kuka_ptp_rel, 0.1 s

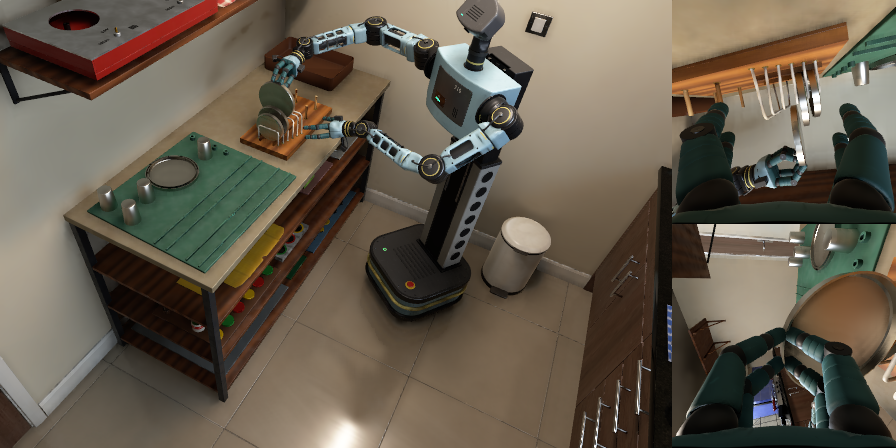R joints 72 80 -82 77 -8 40 -92, 612 -416 1107, 77 60 -22, -16 -15 -98, 0, tips 19 -5 129, 19 8 131, -19 7 130, -19 -6 130. L joints 46 -5 -73 75 12 -29 -69, 502 -271 969, 52 -77 -37, 85 49 18, 112, tips 19 66 131, 19 -66 131, -19 -66 131, -19 66 131. Torso joints 744. Base. Camera 1260 1186 2128, -37 -59 -72, -89 44 10

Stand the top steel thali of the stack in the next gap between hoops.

R: PTP_REL {A1 -0.21, A2 -0.24, A3 0.03, A4 -0.31, A5 0.20, A6 0.05, A7 -0.30}
